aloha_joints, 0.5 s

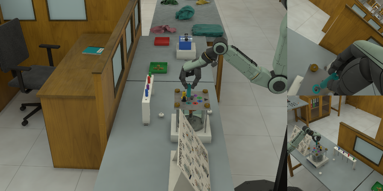R joints 15 -3 131 -4 -87 5, 517 -109 322, 6 -3 -100, 93 -35 7, 12, tips 20 39 148, 31 70 150, 8 71 149, -13 52 67. Torso joints 837. Base. Camera 876 1443 1151, -7 -87 -49, -100 9 -3
[0.255, -0.050, 2.282, -0.071, -1.520, 0.081, 0.10, 0.020, 0.039, 0.148, 0.031, 0.070, 0.150, 0.008, 0.071, 0.149, -0.013, 0.052, 0.067, 0.837, 0.000, 0.000, 0.000]

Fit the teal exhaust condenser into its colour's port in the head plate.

[0.249, -0.094, 2.254, -0.066, -1.441, 0.098, 0.00, 0.021, 0.051, 0.145, 0.030, 0.063, 0.148, 0.008, 0.066, 0.147, -0.013, 0.052, 0.067, 0.837, 0.000, 0.000, 0.000]
